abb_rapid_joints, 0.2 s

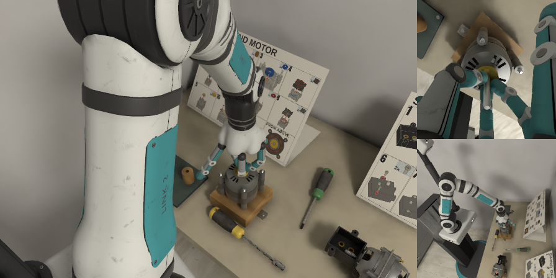R joints -31 19 123 0 38 126, 432 222 150, 0 0 -100, -9 -100 0, 7, tips 0 -11 143, 96 -31 142, 7 10 144, -7 9 144, -98 -32 141. Torso joints 688. Base. Camera 70 -178 817, 39 57 -73, 79 -61 -6
MoveAbsJ [-30.7,18.7,123.1,-0.1,38.0,125.8], vmax, fine, tool0;
g_MoveTo 7.5;
Set_thumb [0.0,-11.1,143.3];
Set_index [96.3,-31.2,142.3];
Set_middle [7.4,9.9,143.8];
Set_ring [-7.1,9.4,143.8];
Set_little [-98.5,-32.1,140.9];
Set_torso [687.7];
Set_base [0.0,0.0,0.0];

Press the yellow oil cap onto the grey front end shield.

MoveAbsJ [-30.6,17.6,123.0,0.0,39.2,125.6], vmax, fine, tool0;
g_MoveTo 8.5;
Set_thumb [0.0,-12.0,143.2];
Set_index [99.7,-32.2,139.8];
Set_middle [6.9,10.2,143.6];
Set_ring [-7.1,10.0,143.6];
Set_little [-100.7,-33.0,139.6];
